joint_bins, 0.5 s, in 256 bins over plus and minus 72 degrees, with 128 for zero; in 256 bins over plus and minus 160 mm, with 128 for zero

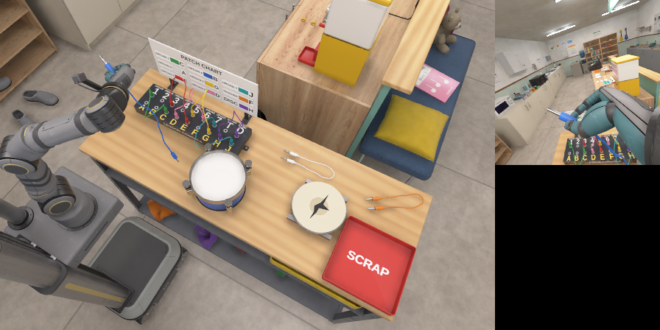R joints 26 2 -32 65 71 100 3, 383 -127 574, 23 85 -47, 96 -27 0, 3, tips 15 28 104, 13 49 106, 5 38 53. Torso joints 581. Base. Camera 12 -745 1259, 39 22 -89, 49 -87 0

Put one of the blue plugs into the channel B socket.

124 132 131 134 114 123 107 0 128 128 128 128 128 128 128 128 128 128 128 128 128
